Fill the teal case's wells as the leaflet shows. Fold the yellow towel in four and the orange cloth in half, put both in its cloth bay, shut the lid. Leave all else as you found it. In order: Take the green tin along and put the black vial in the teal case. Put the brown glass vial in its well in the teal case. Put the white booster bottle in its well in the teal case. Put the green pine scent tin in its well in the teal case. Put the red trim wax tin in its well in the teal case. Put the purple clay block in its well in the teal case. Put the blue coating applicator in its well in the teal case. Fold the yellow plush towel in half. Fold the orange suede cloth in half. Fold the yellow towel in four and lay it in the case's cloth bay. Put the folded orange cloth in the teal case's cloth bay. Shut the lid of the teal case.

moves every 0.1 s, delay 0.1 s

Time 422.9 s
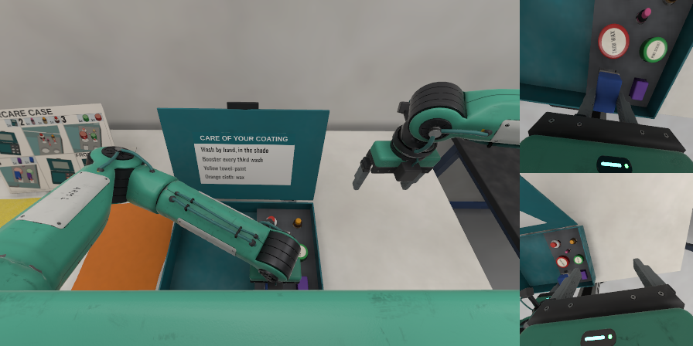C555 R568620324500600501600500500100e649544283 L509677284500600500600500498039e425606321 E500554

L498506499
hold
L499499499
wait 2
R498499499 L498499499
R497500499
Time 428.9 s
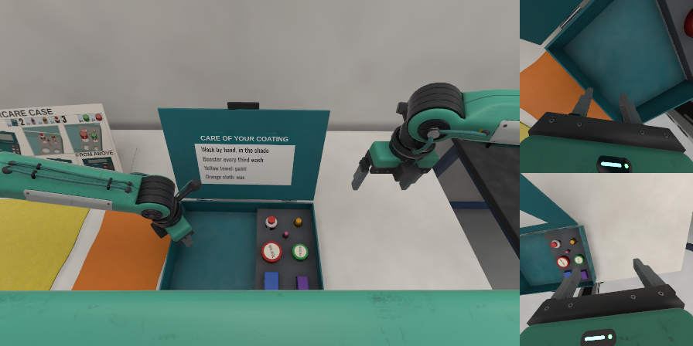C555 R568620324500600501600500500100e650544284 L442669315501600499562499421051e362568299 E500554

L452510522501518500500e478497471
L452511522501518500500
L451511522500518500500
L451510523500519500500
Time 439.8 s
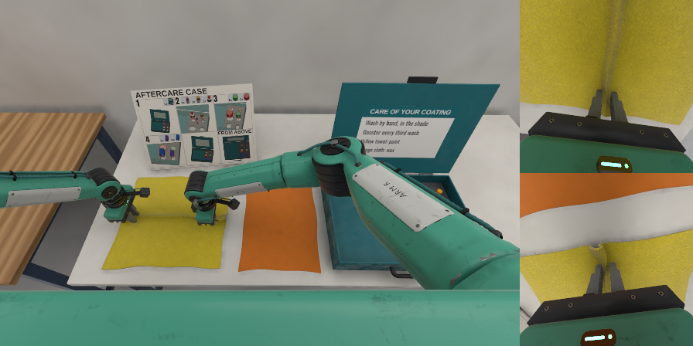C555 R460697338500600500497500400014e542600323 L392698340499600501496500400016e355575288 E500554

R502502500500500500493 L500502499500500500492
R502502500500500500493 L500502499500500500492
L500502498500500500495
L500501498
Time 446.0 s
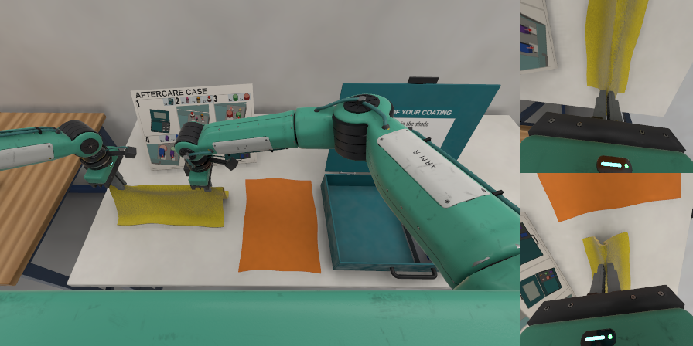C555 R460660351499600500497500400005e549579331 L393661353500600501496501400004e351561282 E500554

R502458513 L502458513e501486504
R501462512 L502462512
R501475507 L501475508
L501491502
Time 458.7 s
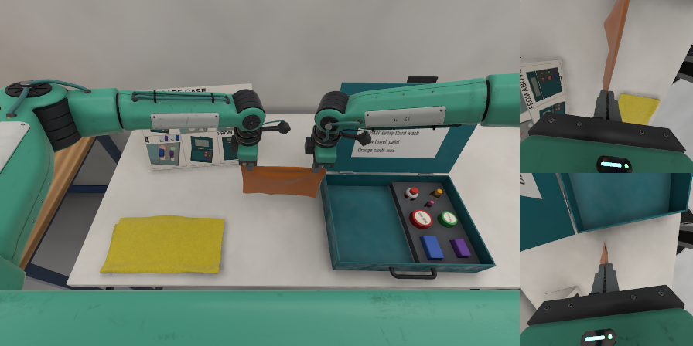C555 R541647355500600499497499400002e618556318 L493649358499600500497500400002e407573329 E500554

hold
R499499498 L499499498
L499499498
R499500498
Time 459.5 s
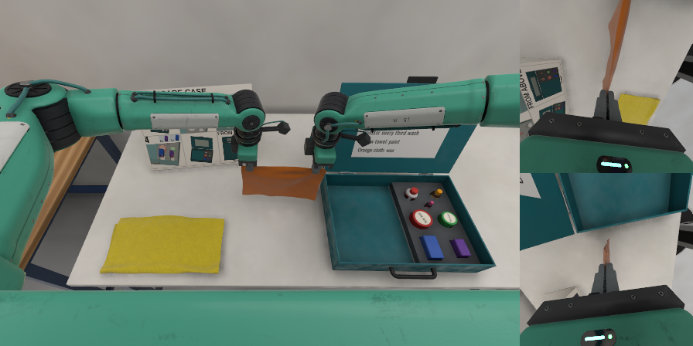C555 R540647355500600499497499400002e618556318 L493649358499600500497500400002e407573329 E500554

hold
hold
hold
R500512487 L499512487
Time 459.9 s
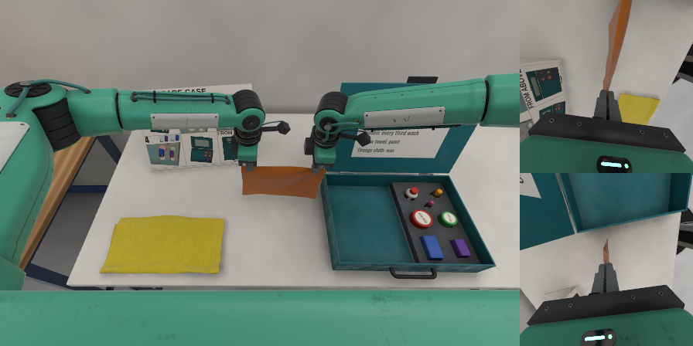C555 R540647355500600499497499400002e618556318 L493649358499600500497500400002e407573329 E500554

R500523475 L499523475
R499524467e501510499 L499525467
R499519464e502510498 L499519465
R498517463e504511497 L498517463
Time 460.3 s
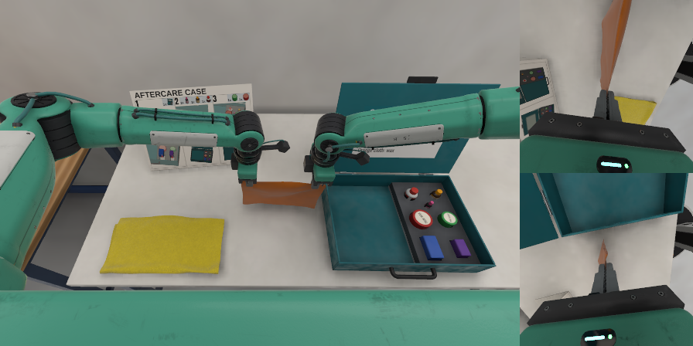C555 R540658341500600500497500400002e619560317 L493659344499600501497500400002e405578327 E500554

R498517463e502511498 L498517463
R498518464 L498518464
R498521466 L498521466
R498524468 L498524468
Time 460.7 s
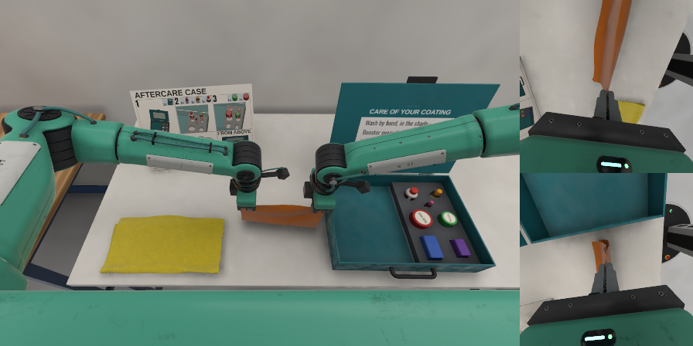C555 R540665328500600500496500400002e620566316 L492667330499600500497500400002e403584325 E500554

R499526469 L499526470e502517495
R499527470 L499527471e503517495
R499528471 L499527472e502519494
R499527472 L498527472e502520493
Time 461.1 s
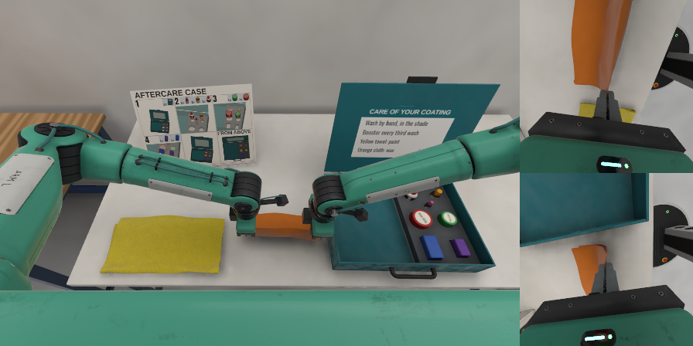C555 R539677315500600500496500400002e619575315 L492679318499600500497500400002e404592322 E500554

R498526473 L498526473
R499525475 L499525475
R499525476 L499525476
R499524477e494519497 L499524477
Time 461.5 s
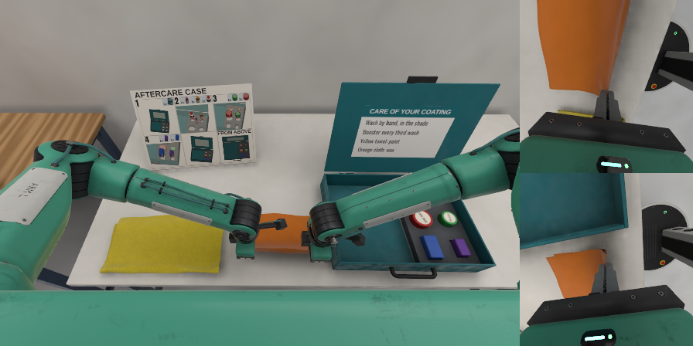C555 R539689305500600500496500400002e618586314 L491690307499600500497500400002e406601319 E500554

R499523479 L499523479
R499514486 L499514487
hold
hold
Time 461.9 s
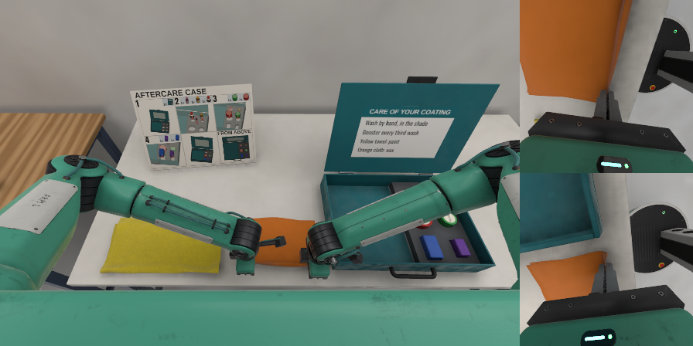C555 R539695299500600500496500400002e616591313 L491696302499600500497500400002e407606317 E500554

hold
hold
hold
R500500500
L500500500
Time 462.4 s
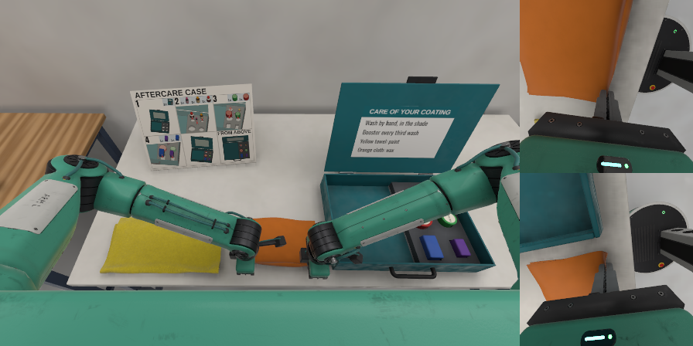C555 R539695299500600500496500400002e616591313 L491696302499600500497500400002e407606317 E500554

hold
R500499500
hold
hold
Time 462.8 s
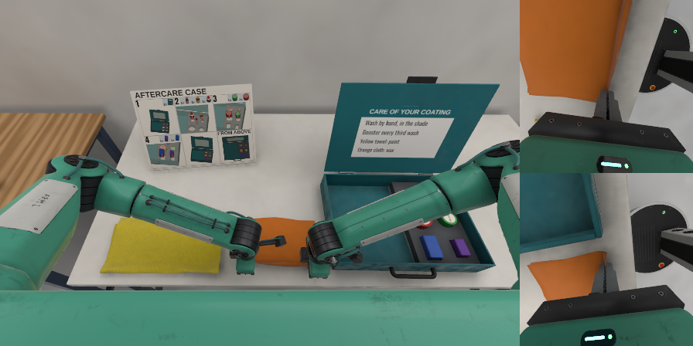C555 R539695300500600500496500400002e616591313 L491696302499600500497500400002e407606317 E500554

R500500499500500500522 L499500499500500500522
hold
hold
L500499499
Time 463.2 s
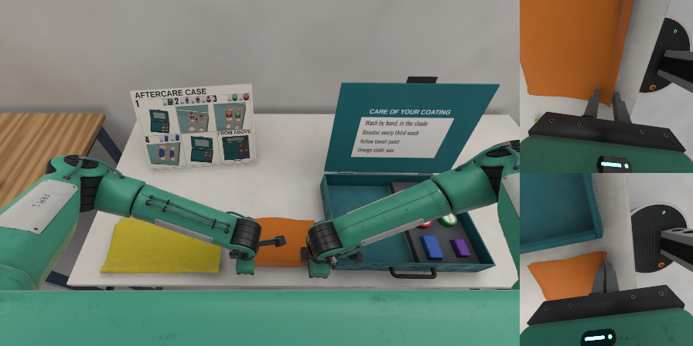C555 R539695300500600500496500400013e616591313 L491697302499600500497500400024e407606317 E500554

hold
hold
R499496498 L500497498
R499483493 L499484493
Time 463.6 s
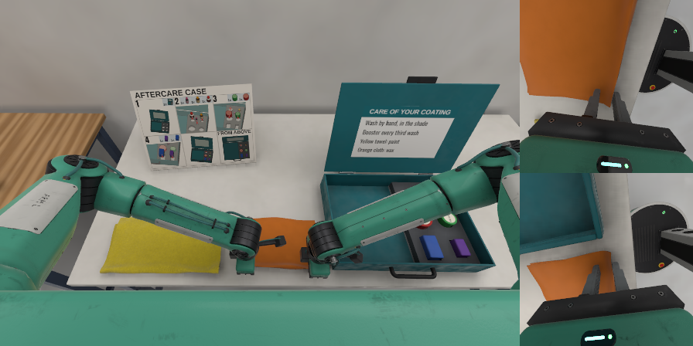C555 R539695299500600500496500400024e616591313 L491696302499600500497500400024e407606317 E500554

R500468488 L498469489
R501456490e510476502 L495459491e491480508
R502452496500498500500e510469504 L491458495500498500503e487477507
R505461502500491500500 L486472500500492500500
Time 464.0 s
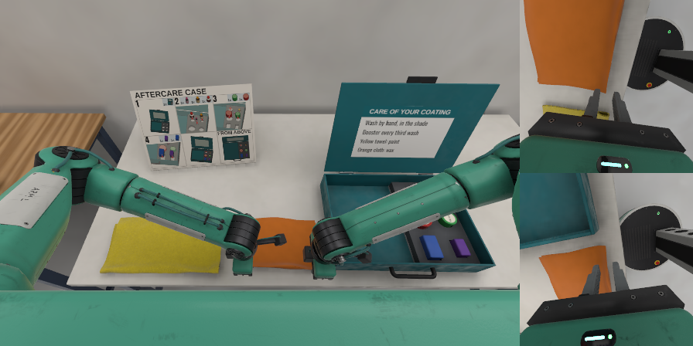C555 R539678297500600500497500400024e620582313 L489681299500600500498500400027e403599319 E500554

R507472506500484499500 L481488504500485500504
R509476508500481499500e514480495 L476497506499481500500
R511475510500481500500e518482489 L472500507500481500503
R512475510500481500500 L472500507500481500500
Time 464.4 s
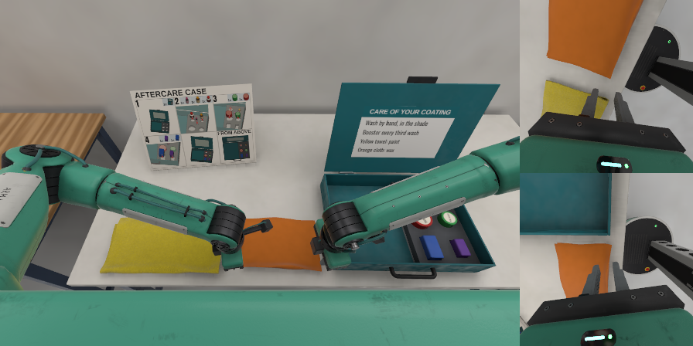C555 R544667300500600500523500403024e627572311 L480678301500600500523500403034e391597314 E500554

R512475510500481499500 L473500507500481500503
R512475510500480499500 L472500508500481500500
R511475511500481500500e513476490 L472500508500482500504
R511475511500481500500e514479488 L472500507500482500500
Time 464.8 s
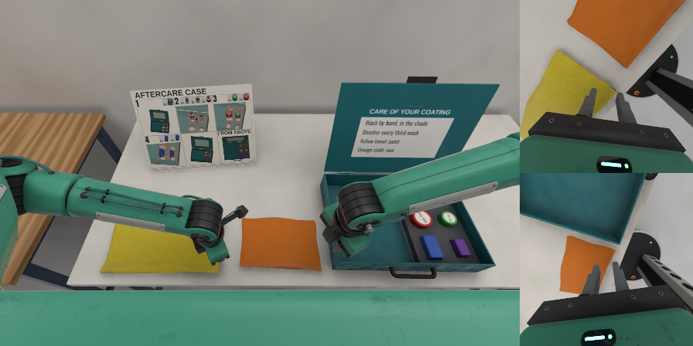C555 R549654305500600500553500415024e632560307 L466678306500600499552499415041e379595306 E500554

R512474510500481499500 L472500507500481500503
R512475509500481499500 L472500508501481500500e477490482
R512475510500481500500 L472500507501481500503
R512475511500481500500e512485484 L472500507500481500500
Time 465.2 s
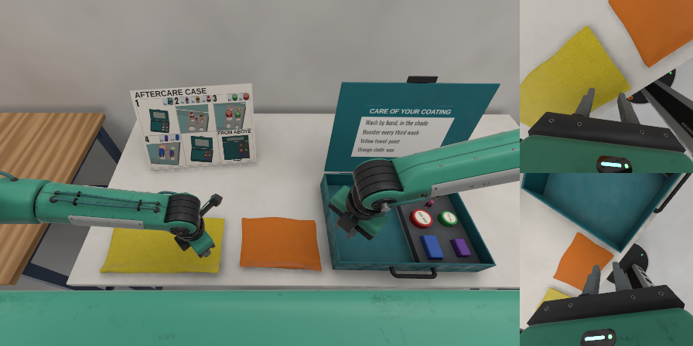C555 R554645309500600500573500431024e638551302 L456678309500600500571500430047e369592298 E500554

R512475511500480499500e515495482 L472500507500481500503
R512475510500480499500 L472500508500482500500
R512476510500481500500 L473500508500482500504
R512475511500481500500 L472500508500481500500
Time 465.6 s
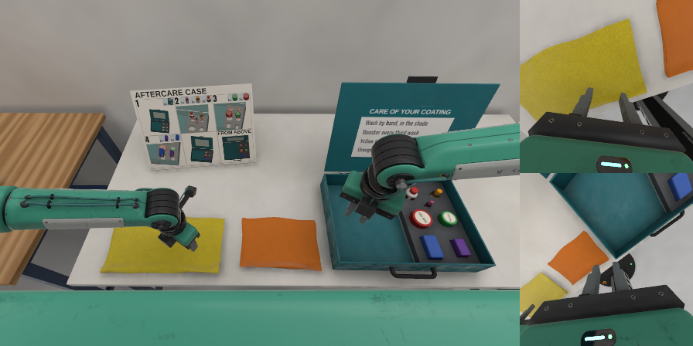C555 R559635314500600501590501456024e644547294 L444678313500600500588500453054e360589290 E500554

R512475510500481499500 L472500507500481500503
R512474510500480499500 L472500507500481500500
R512475509500481500500 L472500507500481500503
R512475510500481500500 L473500507500482500500
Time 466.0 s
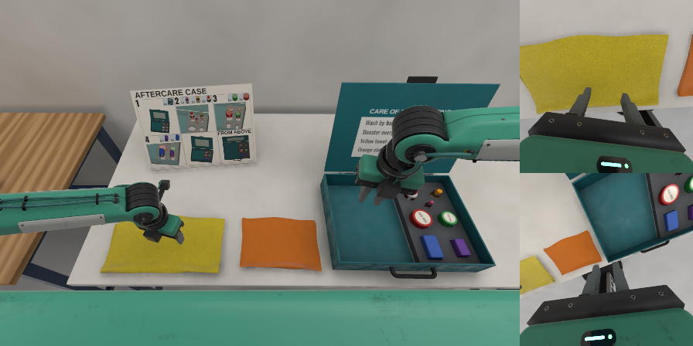C555 R564624319500600501599500483024e648543287 L432679316500600499598500480060e354586281 E500554

R512476510500482499500 L474499507500483500500
R507486505500489499500 L484499504501489500500
R502495501 Le499496500
R500499500500499500500
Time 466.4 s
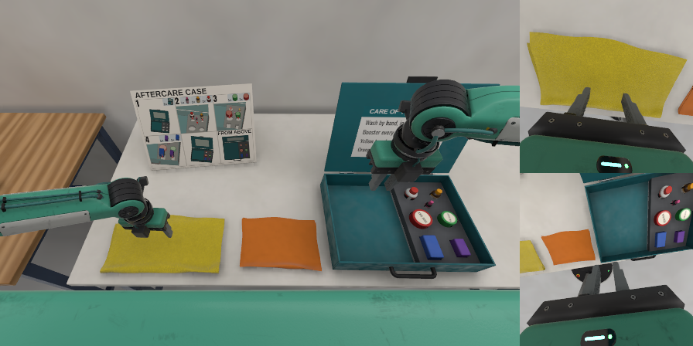C555 R567618322500600501600500500024e649541284 L425679318501600500600499497060e351583277 E500554

hold
hold
hold
hold
R500500498
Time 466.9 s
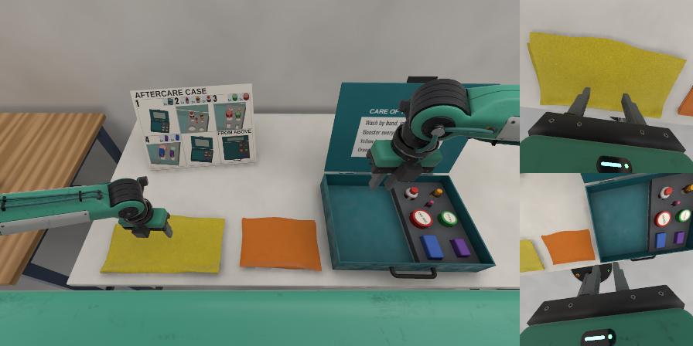C555 R567618322500600501600500501024e649541284 L425679318500600500600500496060e351583278 E500554

hold
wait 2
L501509498500499500500
L502526497499497501500
R500499499 L502536497
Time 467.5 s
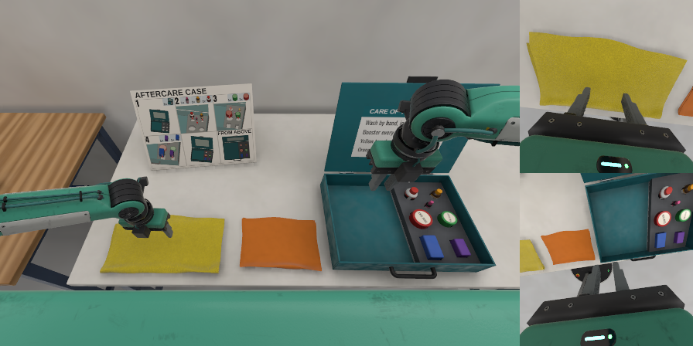C555 R567618322500600501600500501024e649541284 L425682318500600500600500497060e352586279 E500554

L502533498500499500500
L500520499
L500508499
L500502499
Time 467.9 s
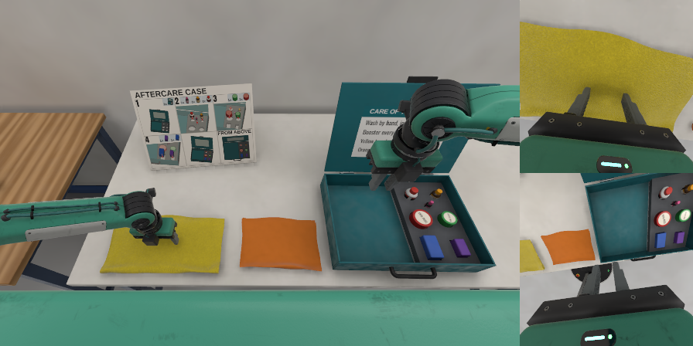C555 R567618322500600500600500501024e649541283 L425694317500600499600500499060e355591280 E500554

L500501499
L500501499
L500501499
L500501499
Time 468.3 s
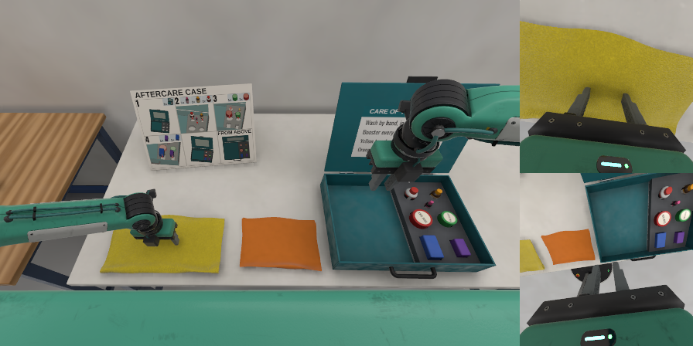C555 R567618322500600501600500501024e649541283 L426695317500600499600500499060e355591280 E500554

L500502499
L500502499500500500480
hold
hold
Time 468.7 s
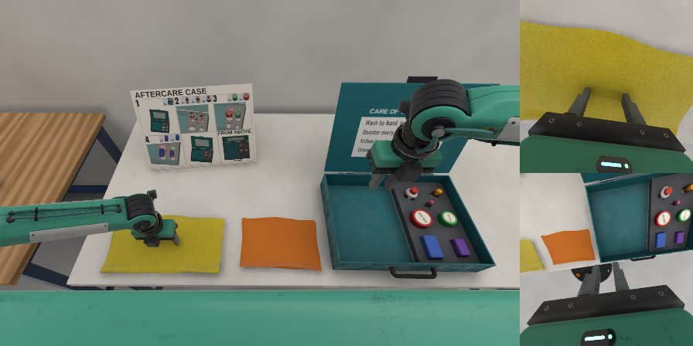C555 R567618322500600501600500501024e649541284 L425695317500600499600500499045e355591280 E500554

hold
L500500499500500500480
hold
L500500499
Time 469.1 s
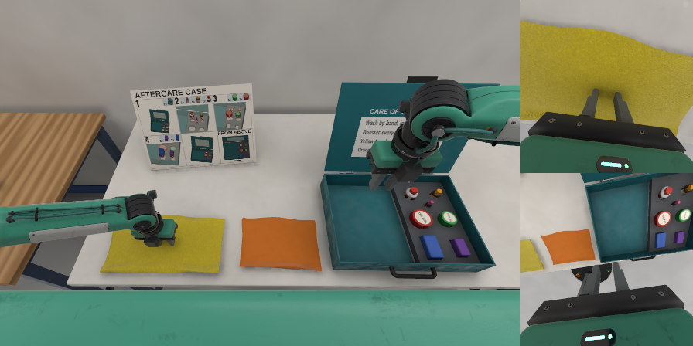C555 R567618322500600500600500501024e649541284 L425696317500600499600500499020e355592280 E500554

L500501499
L500501499501500500480
L500501499
hold
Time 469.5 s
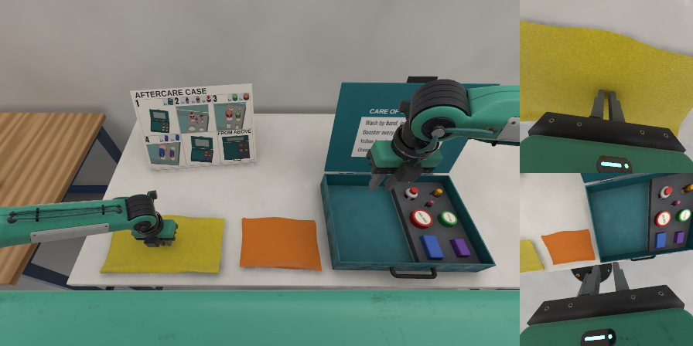C555 R567618322500600500600500501024e649541283 L425696317500600500600500499000e356592280 E500554

L500501499
L500501499
L500501499
L500501499
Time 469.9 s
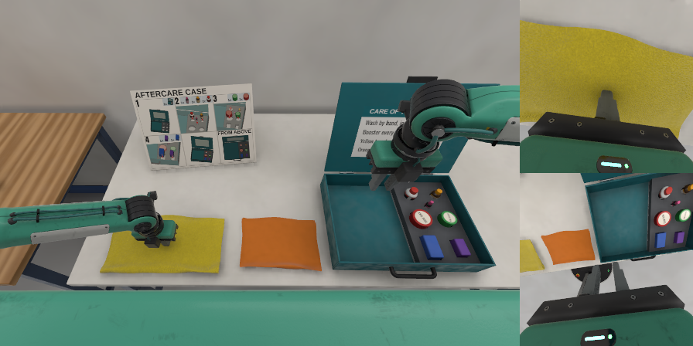C555 R567618322500600501600500501024e649541284 L425697317500600500600500499000e356592280 E500554

L500501499
L500501499
hold
L500502499
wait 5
L500495499
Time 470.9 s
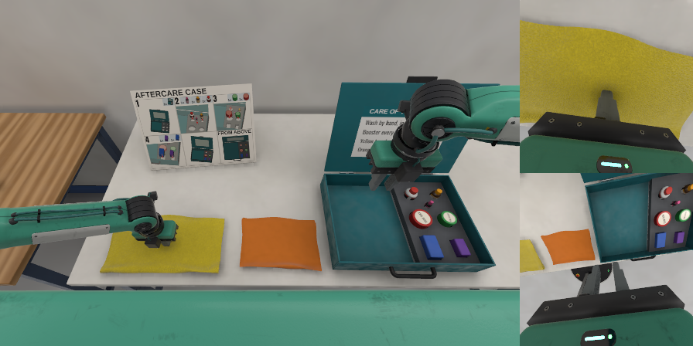C555 R567618322500600501600500501024e649541284 L425697318500600500600500499000e356592280 E500554

L500490499500499500540
L500491499500499500540
L500495499500500500540
L500498499500500500534
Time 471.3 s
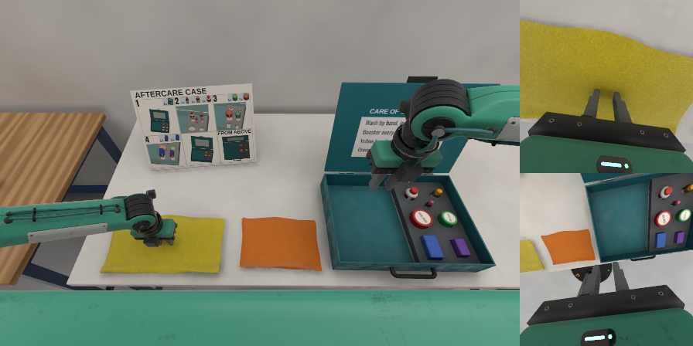C555 R567618322500600500600500501024e649541284 L426694317500600500600500500044e355591280 E500554

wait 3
L500499499
hold
hold
L500502500
L500507500500501499500
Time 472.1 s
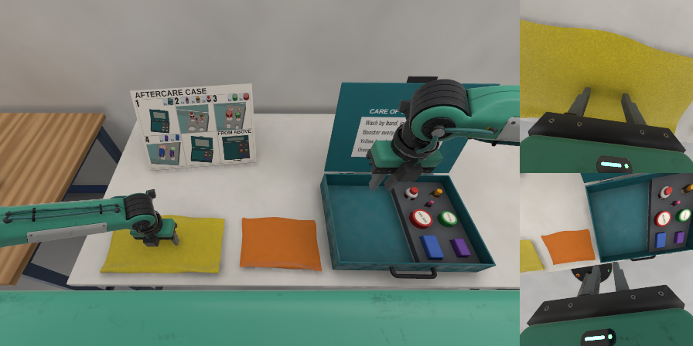C555 R567618322500600501600500501024e649541284 L425695318500600500600500500060e355591280 E500554

L501508499
L500506499
L500503499
hold
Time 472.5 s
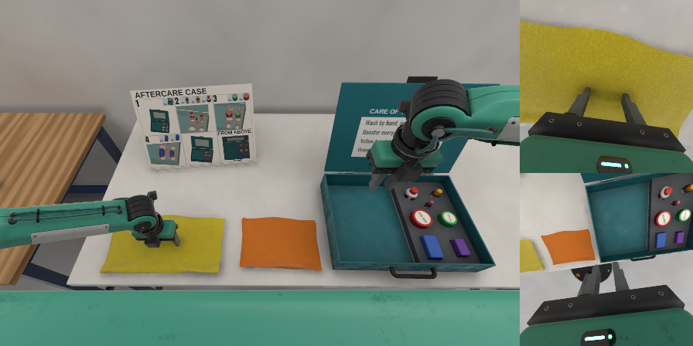C555 R567618322500600501600500501024e649541284 L425697318500600500600500499060e356592280 E500554

hold
hold
L500502499
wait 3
L500502499500500500490
L500502499500500500490
L500503499500500500490
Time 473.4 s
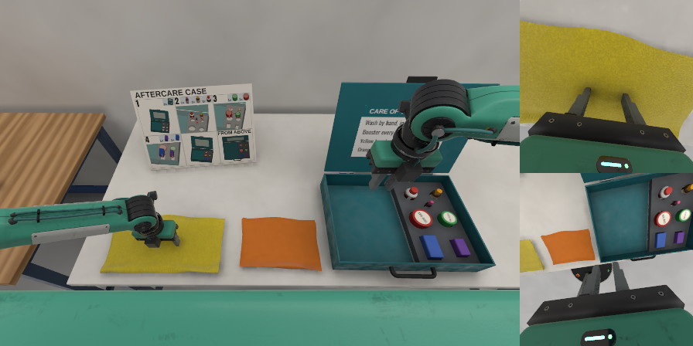C555 R567618322500600501600500501024e649541284 L425697318500600500600500499050e356593280 E500554

L500502499
L500502499500500500497
L500502499500500500490
L500502499500500500490
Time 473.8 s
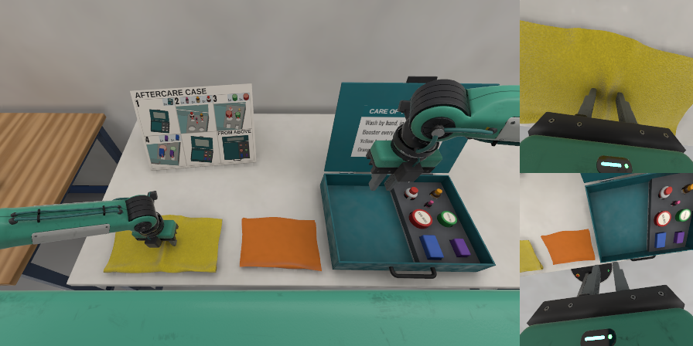C555 R567618322500600501600500501024e649541284 L425697318500600500600500499031e356593280 E500554

L500503499500500500490
hold
L499502499500500500497
hold
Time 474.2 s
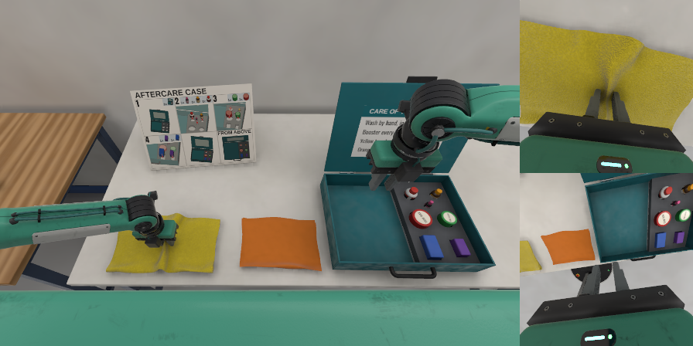C555 R567618322500600501600500501024e649541284 L426697318500600500600500499019e356593280 E500554

L500502499
L500499499
hold
hold
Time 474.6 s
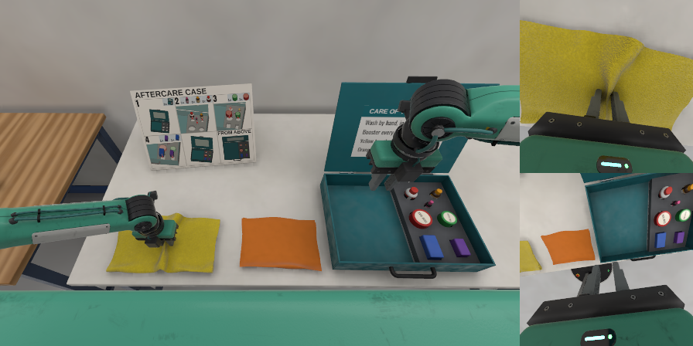C555 R567618322500600500600500501024e649541284 L426697318500600500600500499019e356592280 E500554

L500501499
hold
L500501499500500500490
L500501499500500500490
L500501499500500500494
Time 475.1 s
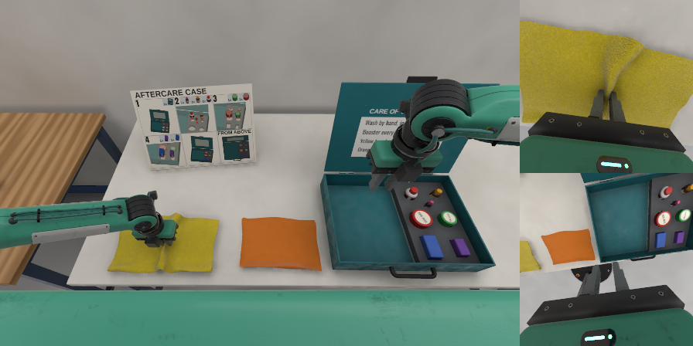C555 R567618322500600501600500501024e649541284 L426697318500600500600500499011e356593280 E500554

L500502499500500500495
hold
hold
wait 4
L499481499
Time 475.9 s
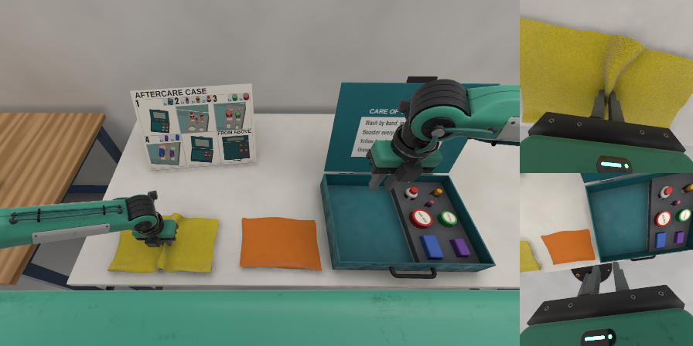C555 R567618322500600501600500501024e649541284 L426697318500600500600500499008e356593280 E500554

L499461499
L500452499
L501452498
L500451498
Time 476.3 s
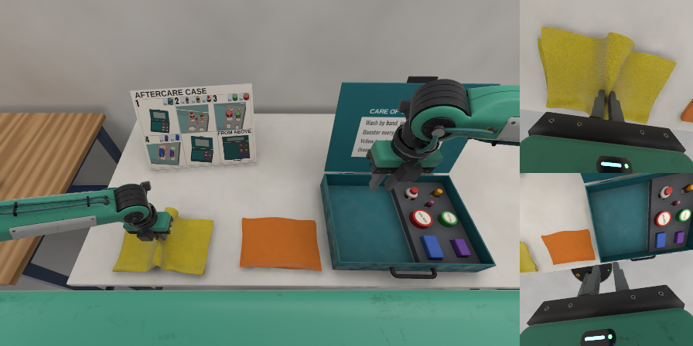C555 R567618322500600500600500501024e649541284 L426679318500600500600500499008e351585277 E500554

L500451499e492478496
L500453499e493479497
L502453500e495482498
L507455504e500487505
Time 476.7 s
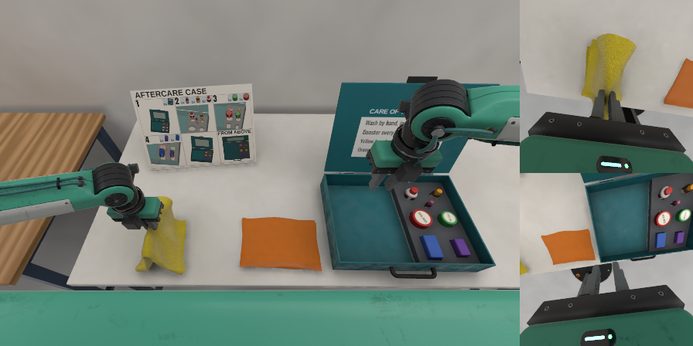C555 R567618322500600500600500501024e649541284 L426658318500600500600500499008e348576274 E500554

L515457510e505491515
L525466517e514498529
L534474524e521502540
L539480528500501500500
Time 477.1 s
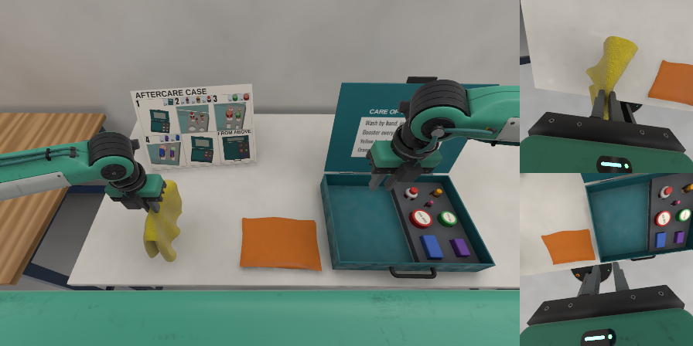C555 R567618322500600501600500501024e649541284 L436643325501600500600499499008e353574285 E500554

L539483528
L539484528
L539484527
L540484528
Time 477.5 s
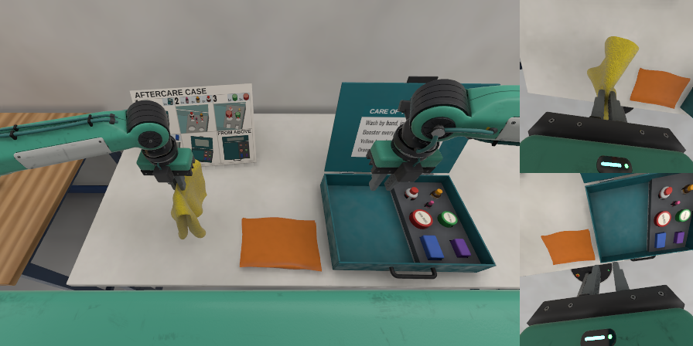C555 R567618322500600500600500501024e649541283 L453636338500600499600500499008e366576302 E500554

L540484528e539495537
L540485528
L537485527
L522490516
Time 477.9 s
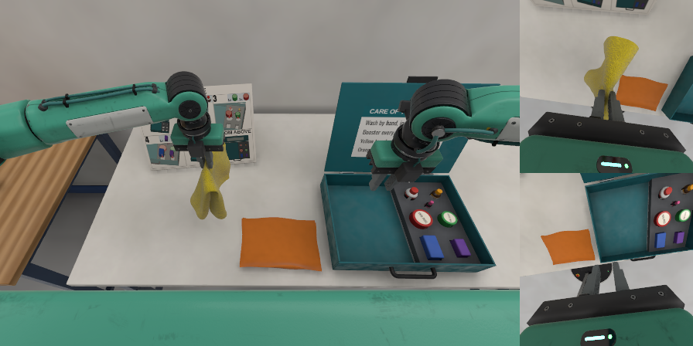C555 R567618322500600500600500501024e649541283 L469630350500600499600500499008e382574316 E500554

hold
L498499498
hold
hold
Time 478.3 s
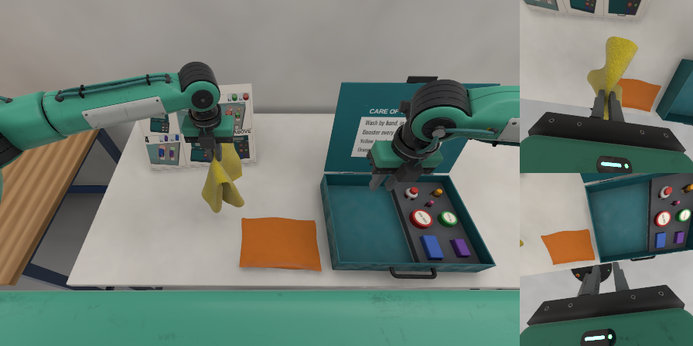C555 R567618322500600501600500501024e649541283 L472629352500600500600500499008e384574318 E500554

hold
L500500500
hold
hold
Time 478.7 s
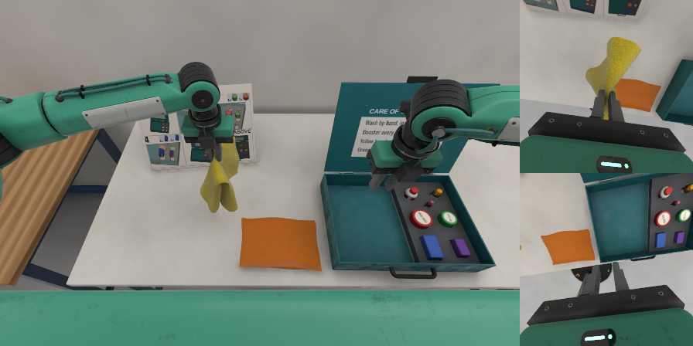C555 R567618322500600500600500501024e649541283 L472629352500600500600500499008e384574318 E500554

hold
hold
L499499499
hold
